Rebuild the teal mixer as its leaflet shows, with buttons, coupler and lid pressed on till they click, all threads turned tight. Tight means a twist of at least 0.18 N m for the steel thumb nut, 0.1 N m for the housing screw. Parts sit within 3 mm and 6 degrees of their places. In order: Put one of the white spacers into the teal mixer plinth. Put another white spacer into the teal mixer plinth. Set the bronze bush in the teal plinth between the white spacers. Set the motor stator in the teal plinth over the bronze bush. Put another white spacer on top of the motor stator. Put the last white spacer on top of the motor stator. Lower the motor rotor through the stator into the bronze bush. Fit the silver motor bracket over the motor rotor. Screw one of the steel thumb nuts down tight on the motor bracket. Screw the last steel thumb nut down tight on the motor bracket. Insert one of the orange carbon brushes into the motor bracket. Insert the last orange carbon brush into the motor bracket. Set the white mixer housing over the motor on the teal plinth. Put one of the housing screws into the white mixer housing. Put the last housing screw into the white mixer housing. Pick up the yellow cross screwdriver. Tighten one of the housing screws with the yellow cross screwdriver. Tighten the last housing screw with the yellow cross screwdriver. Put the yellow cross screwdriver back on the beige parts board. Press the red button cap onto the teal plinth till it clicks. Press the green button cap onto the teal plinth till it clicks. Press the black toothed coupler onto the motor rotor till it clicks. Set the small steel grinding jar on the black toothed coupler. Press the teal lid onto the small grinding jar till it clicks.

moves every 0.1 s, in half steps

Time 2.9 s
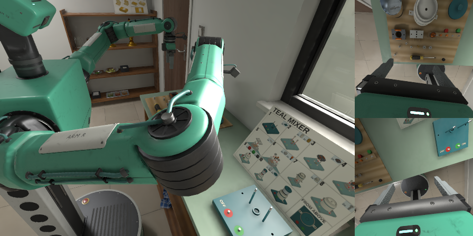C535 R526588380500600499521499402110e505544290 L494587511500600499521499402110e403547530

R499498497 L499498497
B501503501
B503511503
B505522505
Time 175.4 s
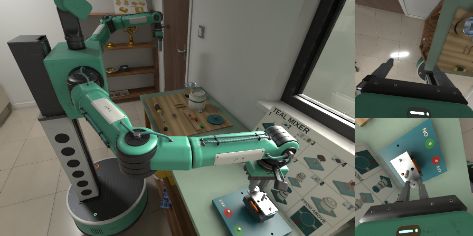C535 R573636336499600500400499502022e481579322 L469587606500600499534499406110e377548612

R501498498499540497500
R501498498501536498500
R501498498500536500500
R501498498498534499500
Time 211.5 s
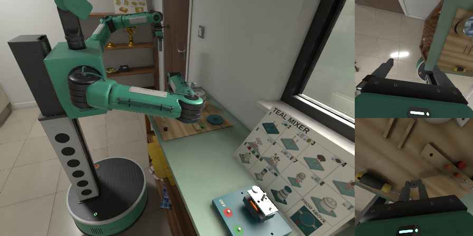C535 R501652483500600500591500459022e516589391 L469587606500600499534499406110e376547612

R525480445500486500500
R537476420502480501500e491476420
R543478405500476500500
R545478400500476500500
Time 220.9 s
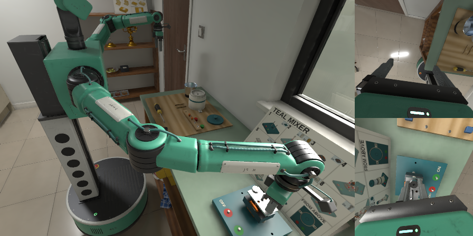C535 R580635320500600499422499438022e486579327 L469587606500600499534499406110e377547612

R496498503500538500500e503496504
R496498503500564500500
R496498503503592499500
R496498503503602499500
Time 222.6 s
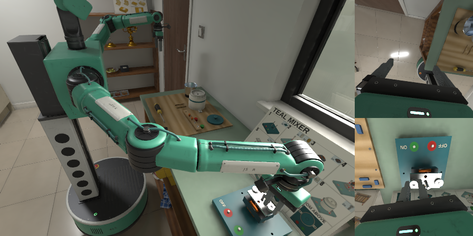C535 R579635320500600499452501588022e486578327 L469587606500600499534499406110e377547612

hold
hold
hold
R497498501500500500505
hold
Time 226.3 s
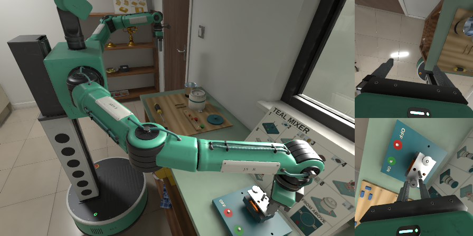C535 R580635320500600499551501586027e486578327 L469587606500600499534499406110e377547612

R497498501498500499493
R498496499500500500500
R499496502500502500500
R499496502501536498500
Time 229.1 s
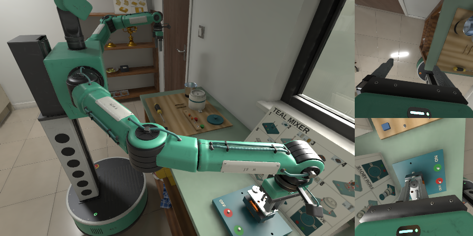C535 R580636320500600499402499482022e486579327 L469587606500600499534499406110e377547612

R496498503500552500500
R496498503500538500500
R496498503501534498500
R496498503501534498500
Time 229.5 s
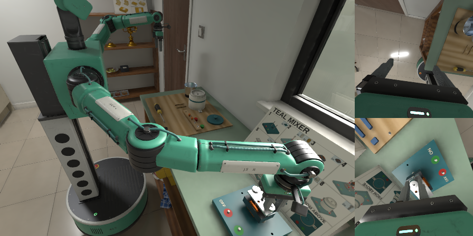C535 R579636320500600499401500512022e486579327 L469587606500600499534499406110e377547612

R496498503500536500500
R496498503500558500500
R498498504503586499500
R498498504503602499500e504496504
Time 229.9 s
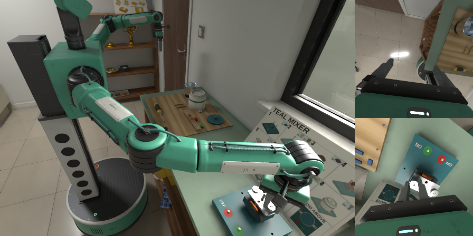C535 R579636320500600499420500560022e486579327 L469587606500600499534499406110e377547612

R498498504500602500500
R498498504500570500500
hold
R498498504500504500500
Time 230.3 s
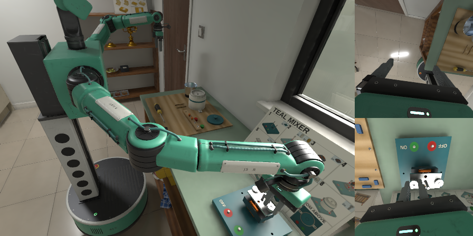C535 R579636320500600499451501587022e486579327 L469587606500600499534499406110e377547612

hold
R498498504501498498505
hold
R497498501500496500500
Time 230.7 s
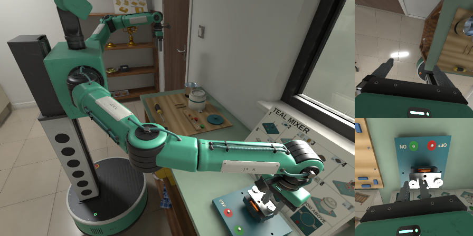C535 R580636321500600499451501587027e486579327 L469587606500600499534499406110e377547612

R496496498500464500500
R496496498500422500500
R496498498500400500500
R497498501500396500500
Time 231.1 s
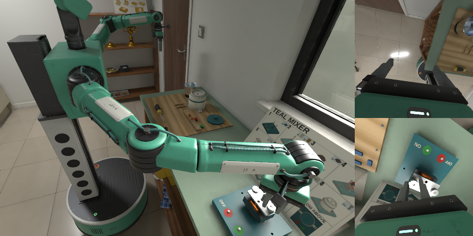C535 R579636320500600499411500545027e486579327 L469587606500600499534499406110e377547612

R497496501500394500500e509496504
R497496501500394500500
R497496501500394500500
R497498501500394500500
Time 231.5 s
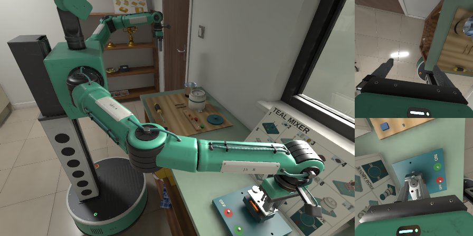C535 R579635320500600499406500466027e486579327 L469587606500600499534499406110e377547612

R497498501500396500500e506496505
R497498501500396500500
R497498501500394500500
R497498501499394502500
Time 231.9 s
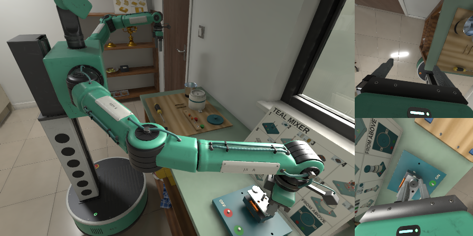C535 R579636320500600499459499409027e486579327 L469587606500600499534499406110e376546612

R497496501499396502500
R497498501500396500500
R497498501500394500500e506496505 Le505498498
R498498499500394500500
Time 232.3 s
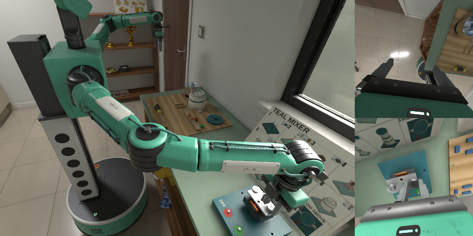C535 R579636320499600499537499407027e487579327 L469587606500600499534499406110e376546612

R498496499500394500500
R497498501500394500500
R497496501500396500500
R497496501500396500500e506494505 Le505498498
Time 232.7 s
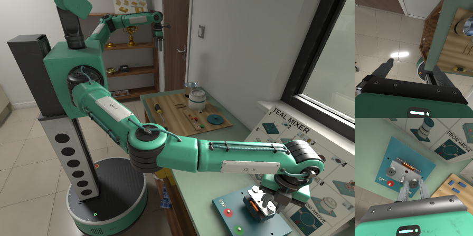C535 R579636320499600499593500462027e487579327 L469587606500600499534499406110e376546612

R497498501500394500500
R497496501500394500500
R498496499500394500500
R498498499500396500500
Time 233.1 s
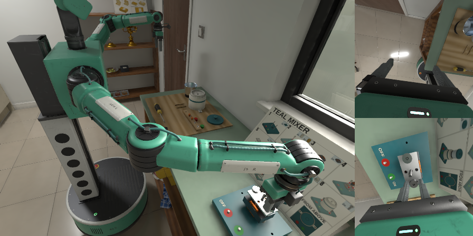C535 R580635320500600499591501541027e486579327 L469587606500600499534499406110e376546611

R497498501500396500500e505496503
R497498501500398500500
R497496501500430500500
R497498501500472500500
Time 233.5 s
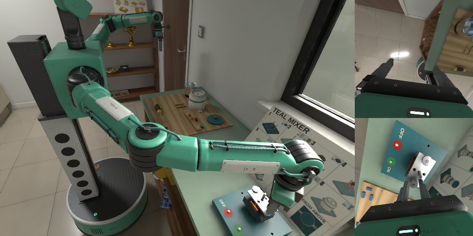C535 R579636320500600499551501586027e486578327 L469587606500600499534499406110e376546611

hold
R497498501500502500493
hold
R497496501500504500500
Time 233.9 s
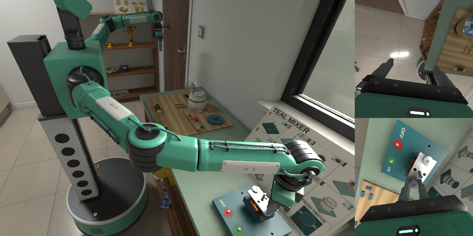C535 R579636320500600499552501586022e486579327 L469587606500600499534499406110e376546611

R497496501500536500500
R497496501500578500500
R497496501498600499500
R497496501498604499500e504496504
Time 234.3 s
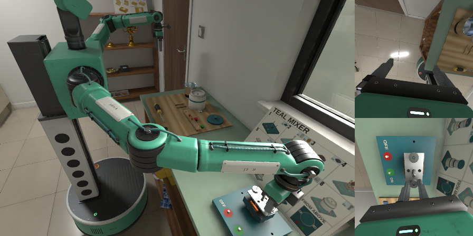C535 R579636320499600498591501542022e486579327 L469587606500600499534499406110e376546611

R497496501500606500500
R497496501500606500500
R497496501500606500500
R497496501498606499500
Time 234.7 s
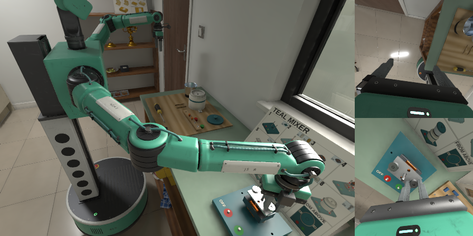C535 R580636320499600499593501464022e487579327 L469587606500600499534499406110e376546611

R497496501498606499500e504496504
R496498503501604498500
R496498503501604498500
R496498503500606500500
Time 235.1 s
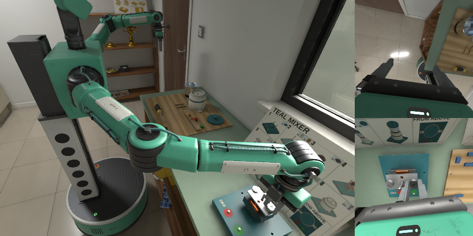C535 R580636320499600499539499408022e487579327 L469587606500600499534499406110e376546611

R496498503500606500500
R496498503500606500500e509496504
R496498503500604500500
R496498503500604500500
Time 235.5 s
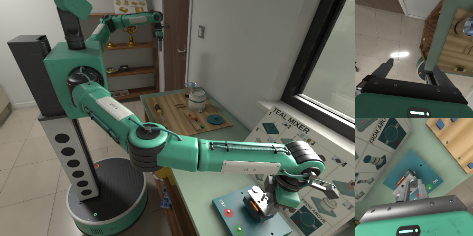C535 R580636320499600499460499408022e487579327 L469587606500600499534499406110e376546611

R496498503500606500500
R496498503500606500500
R496498503500606500500e503498504
R496498503500604500500
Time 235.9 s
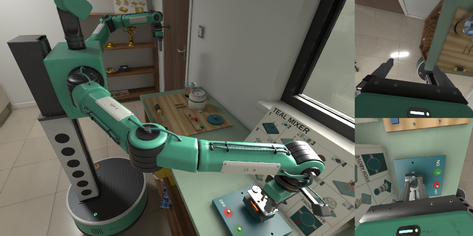C535 R580636320500600499406499465022e487579327 L469587606500600499534499406110e376546611

R496498503500604500500
R496498503500606500500
R496498503500606500500e501496503
R496498503500606500500
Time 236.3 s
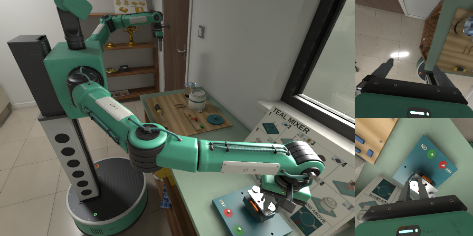C535 R579636320500600499410500544022e487579327 L469587606500600499534499406110e376546611

R496498503500604500500
R498498504498602499500
R498498504498570499500
R496498503501526498500
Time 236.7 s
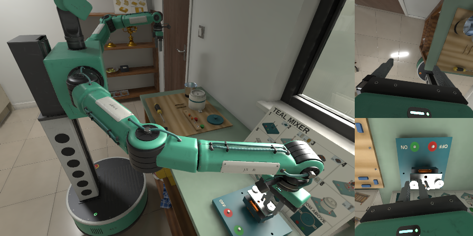C535 R579636320500600499451501587022e487579327 L469587606500600499534499406110e376546611

hold
hold
R496498503500500500505
hold
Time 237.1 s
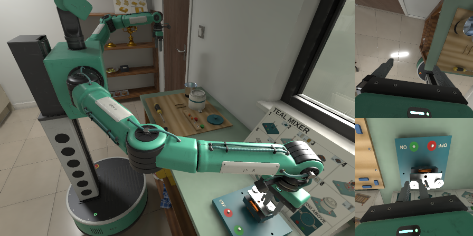C535 R579636320500600499452501588027e486579327 L469587606500600499534499406110e376546611

hold
R498496499
R498496499500496500500
R497498501500462500500
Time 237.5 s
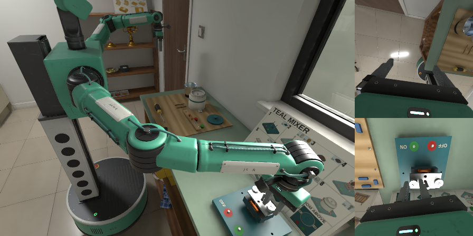C535 R580636320500600499447501585027e486579327 L469587606500600499534499406110e376546611

R497498501500420500500e503496504
R498498499500400500500
R498496499500396500500
R497498501500396500500
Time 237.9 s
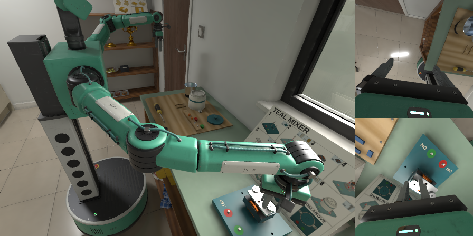C535 R580636320500600499404500526027e486579327 L469587606500600499534499406110e376546611

R497498501500394500500
R497498501498394499500e504496502
R497496501498396499500
R497496501499396502500
